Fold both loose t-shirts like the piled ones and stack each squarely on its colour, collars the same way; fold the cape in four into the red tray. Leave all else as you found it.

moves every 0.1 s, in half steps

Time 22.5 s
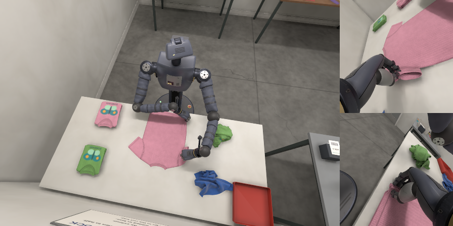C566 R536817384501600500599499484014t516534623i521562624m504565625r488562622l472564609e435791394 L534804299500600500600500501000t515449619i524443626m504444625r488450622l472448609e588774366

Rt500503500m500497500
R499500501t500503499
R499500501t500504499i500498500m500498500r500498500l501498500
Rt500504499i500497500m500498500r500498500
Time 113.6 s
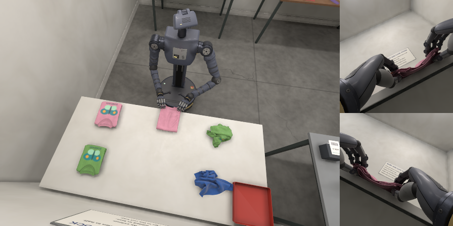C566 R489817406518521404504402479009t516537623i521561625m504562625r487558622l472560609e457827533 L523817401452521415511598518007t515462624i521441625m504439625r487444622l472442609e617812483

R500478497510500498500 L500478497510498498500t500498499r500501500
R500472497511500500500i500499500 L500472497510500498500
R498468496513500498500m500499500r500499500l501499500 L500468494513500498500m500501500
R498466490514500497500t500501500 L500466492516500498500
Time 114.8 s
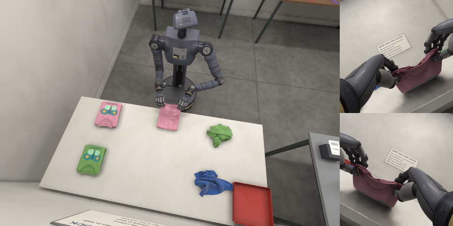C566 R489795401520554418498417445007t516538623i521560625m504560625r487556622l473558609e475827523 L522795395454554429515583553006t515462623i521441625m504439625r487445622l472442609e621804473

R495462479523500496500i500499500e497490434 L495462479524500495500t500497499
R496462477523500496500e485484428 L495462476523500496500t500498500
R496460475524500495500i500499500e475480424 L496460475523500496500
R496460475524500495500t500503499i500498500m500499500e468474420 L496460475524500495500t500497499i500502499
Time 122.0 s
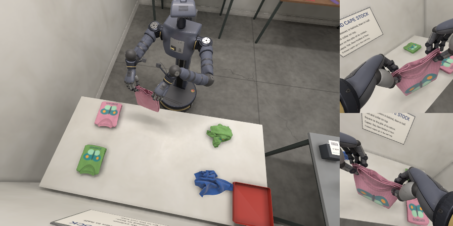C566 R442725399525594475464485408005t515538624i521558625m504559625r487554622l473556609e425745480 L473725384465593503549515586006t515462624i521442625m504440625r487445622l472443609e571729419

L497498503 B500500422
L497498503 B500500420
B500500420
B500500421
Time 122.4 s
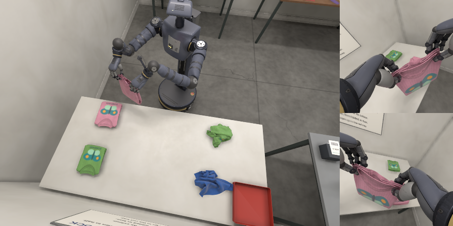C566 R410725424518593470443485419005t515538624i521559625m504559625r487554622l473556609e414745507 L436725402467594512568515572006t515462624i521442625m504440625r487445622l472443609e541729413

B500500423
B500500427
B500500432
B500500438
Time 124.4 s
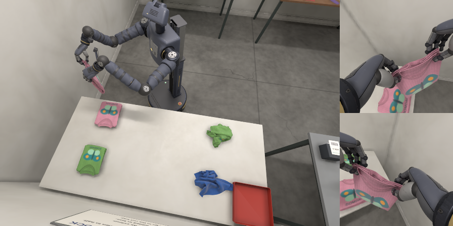C566 R340725450506594465418485444005t515538624i521559625m504559625r487554622l473556609e375745532 L357725421473593523589515544006t515462624i521442625m504440625r487445622l472443609e457729397

B567500501
B567500500
B565500500
B562500500
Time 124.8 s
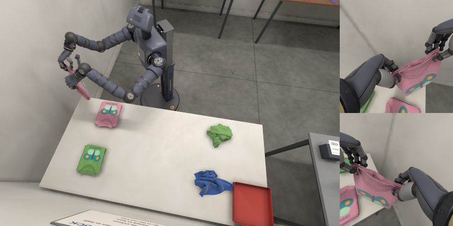C566 R315725435506594465418485444005t515538624i521559625m504559625r487554622l473556609e350745517 L332725406473593523589515544006t515462624i521442625m504440625r487445622l472443609e432729383

B558500500
B553500500
B546500500
B539500500
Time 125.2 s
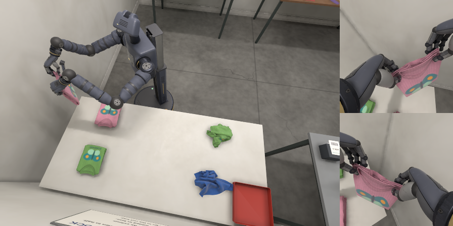C566 R296725424507594465418485444005t515538624i521559625m504559625r487554622l473556609e330745506 L313725395473593523589515544006t515462624i521442625m504440625r487445622l472443609e412729371

B531500500
B523500501
B513500501
B505500502
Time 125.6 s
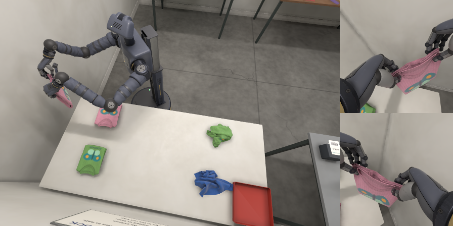C566 R288725419507594465418485444005t515538624i521559625m504559625r487554622l473556609e321745500 L305725390473594523589515544006t515462624i521442625m504440625r487445622l472443609e404729366

L506496503 B500500509
B499500523
R504498498 L503500497 B500500539
L503502491 B500500552
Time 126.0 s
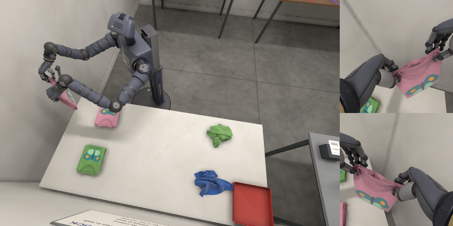C566 R295724408509593465423485438005t515538624i521559625m504559625r487554622l473556609e321745493 L315725380471594520585515551006t515462624i521442625m504440625r487445622l472443609e411729364

R503502491 B500500561
L504498498 B500500568
L506496503 B500500572
R501496501 B500500574
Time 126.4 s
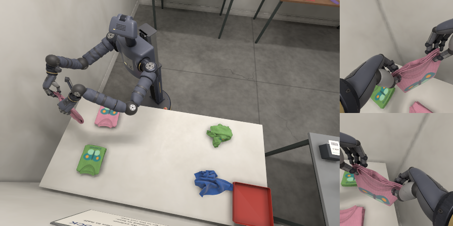C566 R315725379516594468438485423005t515538624i521559625m504559625r487554622l473556609e323745469 L340725356467593514572515567006t515462624i521442625m504440625r487445622l472443609e437729360

B500500572
B500500567
B500500559
B500500548
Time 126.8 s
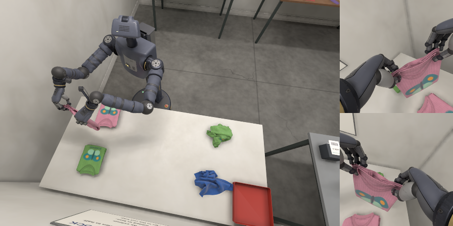C566 R339725357522594472454485413005t516538624i521559625m504559625r487554622l473556609e329745445 L368725339465593508558515580006t515462623i521442625m504440625r487445622l472443609e463729362

R497500506 L497498503 B500500535
R496500504 B500500521
R494500503 L494500503
R494500503 L493500504
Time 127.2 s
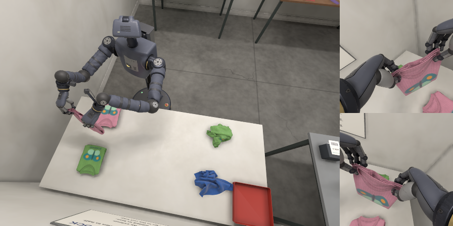C566 R346725352523594473458485410005t516538624i521559625m504559625r487554622l473556609e332745438 L376725336465593506554515583005t515462623i521442625m504440625r487445622l472443609e472729365

hold
hold
hold
hold
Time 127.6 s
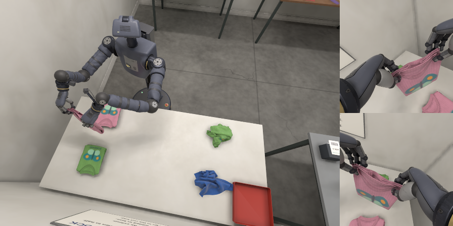C566 R346725353523594473458485410005t516538624i521559625m504559625r487554622l473556609e332745438 L375725336465593506554515583005t515462623i521442625m504440625r487445622l472443609e472729365

hold
hold
hold
hold
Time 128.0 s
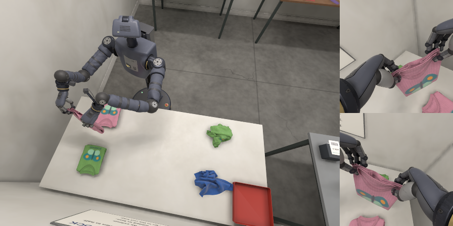C566 R345725353523594473458485410005t516538624i521559625m504559625r487554622l473556609e332745438 L375725336465593506554515583005t515462623i521442625m504440625r487445622l472443609e472729365

hold
hold
R502508524500496500500e478506520 L504508528500496500500
R506516547501492499500e464514535 L509516555501492499500
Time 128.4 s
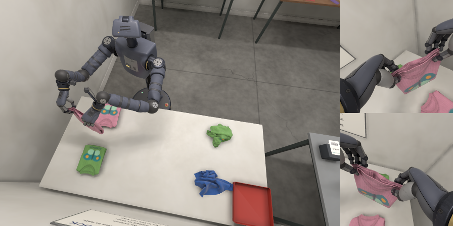C566 R346726356524594474460485410005t516538624i521559625m504559625r487554622l473556609e330745440 L376726340465593505552515584005t515462623i521442625m504440625r487445622l472443609e472730365

R506520558503490500500t500504499i500498500 L511520568501492499500
R507520556503490500500t500505498i500497499 L511520568503492500500t501496499
R507520554501492499500t500504499 L512522563503490500500t501498499
R507520551504492498500i500498499 L512520560504490498500t501497499
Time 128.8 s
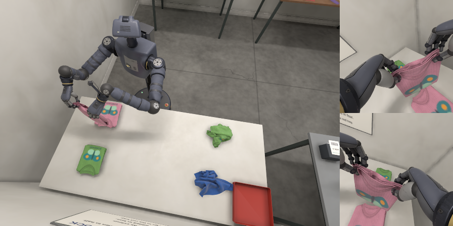C566 R348730368526594477466486407005t516538624i521558625m504559625r487554622l473556609e325751447 L378731354464593504546514588005t515461623i521442625m504440625r487445622l472443609e474733365

R506520552504490498500 L509520563503492497500t500498500
R507520554503490500500t500505498 L509520566501492499500
R507520554501490499500t500503499e472514545 L510520565501492499500
R507520554501490499500e468508549 L512520563503492500500i500502500r500501500
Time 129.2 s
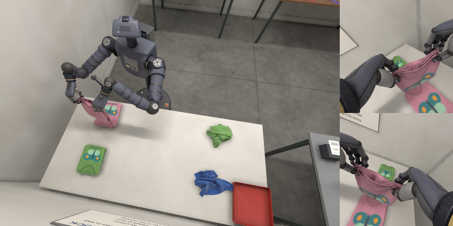C566 R349735379528594480472488405005t516538624i521558625m504559625r487554622l473556609e321756454 L380735368465594503540512591006t515462624i521442625m504440625r487445622l472443609e473735365

R507520554504490498500t500504499e472508548 L510520565504492498500t501496499m500501500
R507520554504490498500t500504499e470504552 L509520566503490497500t501497499l500501500e484486499
R507520554503490500500e473506552 L509520563501490499500t501496498i500503499r500501500e491464497
R507520554501490499500 L510520565501492499500t501496499m500502500e496452496
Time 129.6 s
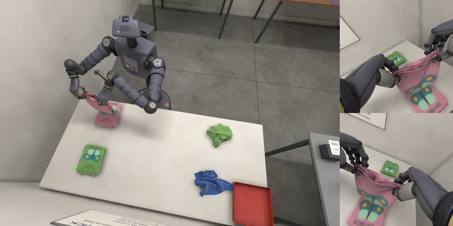C566 R351740391529594484479490403005t516538624i521558625m504559625r487554622l473556609e315758466 L382740382465594502534511593005t515461624i521442625m504440625r487446622l472444609e470733365

R507518554501490499500 L512518563504492498500t501495498m500502499e486452500
R507520554504492498500 L512518563504492498500t501496499e480448503
R506520552504492498500 L510520565501492499500t501495498e477444504
R506520552503490500500 L510520565501492499500t501496499m500501500e469442509
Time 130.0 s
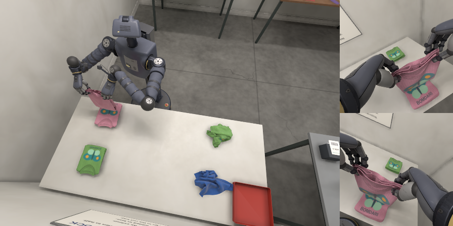C566 R352744403531594487486492401005t516538624i521558625m504559625r487554622l473556609e313762475 L385744396466594501528509596004t515461624i521442625m504440625r487446622l472444609e466722365

R507520554503490500500 L509520563504490498500t501495499e464444512
R507520554501490499500 L509518563504490498500t501494498i499504499e459438517
R507520554503490497500 L510520565501492499500t501493498m500502499e454438523
R507518551503492500500 L512518560501492499500t501494498e454444525
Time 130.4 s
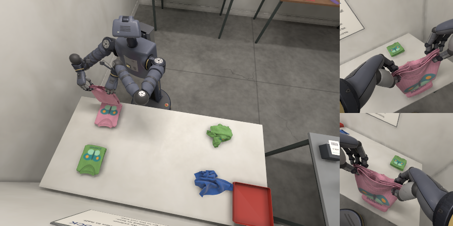C566 R354748414533594491493493401005t516538624i521558625m504559625r487554622l473556609e312766485 L387748409466594500522507597004t514461624i521443625m504440625r487446622l472444609e458709369

R504512531503494500500 L507510537t501495498i500503499e471462519
L502504513t501494498i500504499e489490506
Lt501495499i500503500e499498501
L501500496t501497500i500502500m500501500
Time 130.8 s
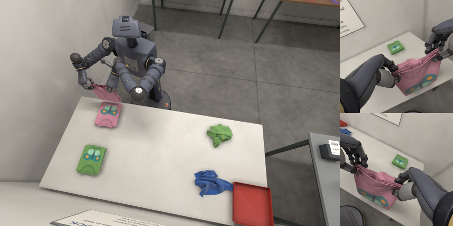C566 R354749417533594492495494400005t516538624i521558625m504559625r487554622l473556609e312767489 L388750412466594500520507598004t514461624i521443626m504441625r487446622l472444609e454704371

Lt501497499
Lt501496499i500503499m500502500r500501500l500501500
Lt501495499
hold
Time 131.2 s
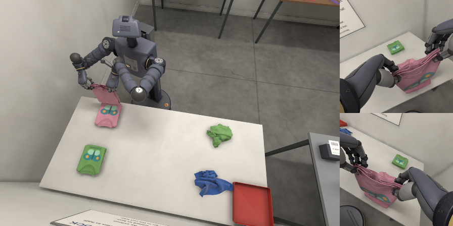C566 R354749417533594492494494400005t516538624i521558625m504559625r487554622l473556609e312767488 L388749412467594500520507598004t514462624i521443625m504441625r487447622l472445609e454704371

Lr500501500
Ll500501500
Lm500502499r500501500
hold
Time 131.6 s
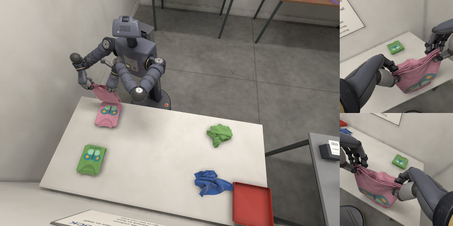C566 R354749417533594492494494400005t516538624i521558625m504559625r487554622l473556609e312767488 L388749412467594501520507598004t514461624i521443626m504441625r487448622l472446609e454704371

hold
hold
Lt501496499
Lt501497499
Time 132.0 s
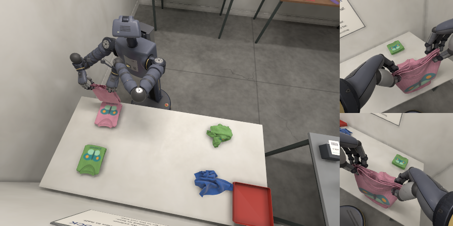C566 R354749417533594492494494400005t516538624i521558625m504559625r487554622l473556609e312767488 L388749412467594501520507598004t514462625i521443626m504441625r487448622l472446609e454704371

hold
hold
Lt501497499
Lt501496499
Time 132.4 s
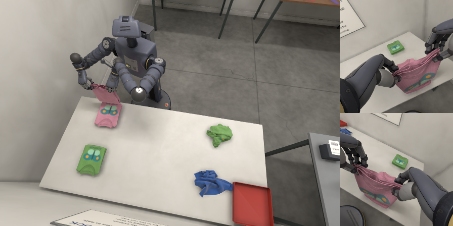C566 R354749417533594492494494400005t516538624i521558625m504559625r487554622l473556609e312767488 L388749412467594501520507598005t514462624i521443625m504441625r487448622l472446609e454704371

Lt501495498
hold
Lt501495499
hold
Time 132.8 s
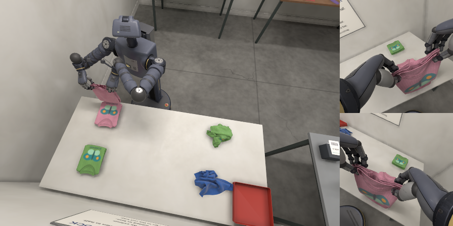C566 R354749417533594492494494400005t516538624i521558625m504559625r487554622l473556609e312767488 L388749412467594501520507598004t514462624i521443625m504441625r487448622l472446609e454704371

hold
hold
hold
hold
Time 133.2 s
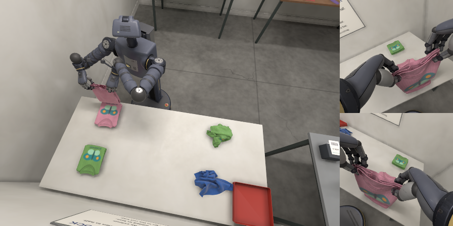C566 R354749417533594492494494400005t516538624i521558625m504559625r487554622l473556609e312767488 L388749412467594501520507598004t514462625i521443626m504441625r487448622l472446609e454704371

hold
Lt501496499
Lt501497499
hold
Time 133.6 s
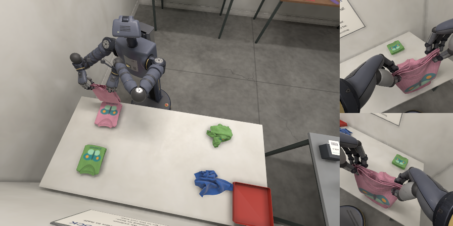C566 R354749417533594492494494400005t516538624i521558625m504559625r487554622l473556609e312767488 L388749412467594501520507598004t514462625i521443626m504441625r487448622l472446609e454704371

R500504500 L500506500t501498500i500502500m500501500
R501518499503500500500 L501520499503500500500e506494500
R501530496506500500500 L500530497507500498500t501497499e511494497
R503532494507500498500 L501528493508500500500t501496499i499503499m500502500r500501500l500501500e514502497
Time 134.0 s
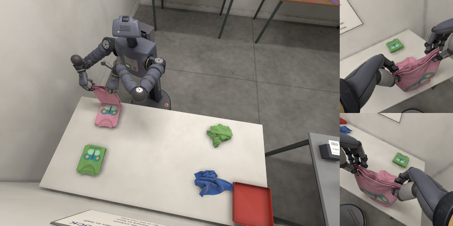C566 R354754416533594495494497400005t516538624i521558625m504559625r487554622l473556609e313769490 L387754412467594504520503598005t515462625i521443626m504441626r487448622l472446609e455703371

R501526493507500498500 L501526490508498500500r500502500l500502500
R500522489508500500500 L500522489508500500500
R500518486508500500500 L500518486508500500500m500502499
R498514482508500500500 L499514480508500500500
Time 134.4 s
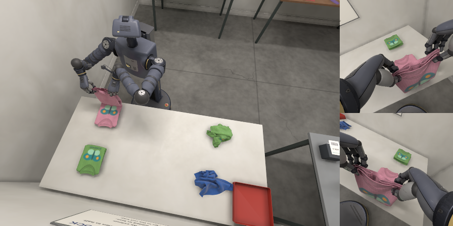C566 R354758414534594501494503400005t516538624i521558625m504559625r487554622l473556609e314770489 L387759409467594509520497598005t514462625i521443626m504442626r487450622l472448609e459707369

R498512479511500500500 L498514479510500498500
R496510472516500498500e491476472 L496510472514500497500
R496508466517500497500e486468471 L496508466517500497500t501497499
R495508459518500498500e492470462 L496508461518500498500
